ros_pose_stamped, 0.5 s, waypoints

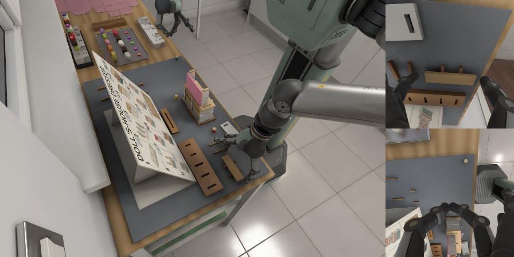R 460 -260 1004, -1 1 -100, -100 -1 1, 0, tips 0 -9 144, 23 90 139, 0 6 146, -23 91 138. L 461 279 840, 26 0 -97, -1 100 0, 107, tips 0 63 145, 23 -103 129, 0 -62 147, -23 -101 131. Base. Camera 761 483 1471, -30 -50 -81, -89 46 5
right_pose: {position: {x: 0.4601, y: -0.2599, z: 1.0041}, orientation: {x: 0.711, y: -0.704, z: -0.007, w: 0.000}}
right_gripper: {position: 0.0000}
right_thumb: {thumb_x: 0.0000, thumb_y: -0.0088, thumb_z: 0.1442}
right_index: {index_x: 0.0230, index_y: 0.0899, index_z: 0.1385}
right_middle: {middle_x: 0.0000, middle_y: 0.0057, middle_z: 0.1463}
right_ring: {ring_x: -0.0230, ring_y: 0.0908, ring_z: 0.1383}
left_pose: {position: {x: 0.4610, y: 0.2790, z: 0.8397}, orientation: {x: -0.006, y: 0.991, z: 0.001, w: 0.131}}
left_gripper: {position: 0.1074}
left_thumb: {thumb_x: 0.0000, thumb_y: 0.0633, thumb_z: 0.1449}
left_index: {index_x: 0.0230, index_y: -0.1027, index_z: 0.1290}
left_middle: {middle_x: 0.0000, middle_y: -0.0618, middle_z: 0.1466}
left_ring: {ring_x: -0.0230, ring_y: -0.1008, ring_z: 0.1309}
base: {forward: 0.0000, left: 0.0000, turn_left: 0.000}

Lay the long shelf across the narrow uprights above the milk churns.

right_pose: {position: {x: 0.4603, y: -0.2600, z: 1.0040}, orientation: {x: 0.711, y: -0.704, z: -0.007, w: 0.000}}
right_thumb: {thumb_x: 0.0000, thumb_y: -0.0062, thumb_z: 0.1429}
right_index: {index_x: 0.0230, index_y: 0.0894, index_z: 0.1386}
right_middle: {middle_x: 0.0000, middle_y: 0.0026, middle_z: 0.1444}
right_ring: {ring_x: -0.0230, ring_y: 0.0907, ring_z: 0.1384}
left_pose: {position: {x: 0.4602, y: 0.2800, z: 0.8273}, orientation: {x: -0.006, y: 0.991, z: 0.000, w: 0.131}}
left_gripper: {position: 0.1053}
left_thumb: {thumb_x: 0.0000, thumb_y: 0.0613, thumb_z: 0.1449}
left_index: {index_x: 0.0230, index_y: -0.1019, index_z: 0.1294}
left_middle: {middle_x: 0.0000, middle_y: -0.0597, middle_z: 0.1466}
left_ring: {ring_x: -0.0230, ring_y: -0.1029, ring_z: 0.1289}
base: {forward: 0.0001, left: 0.0000, turn_left: 0.000}
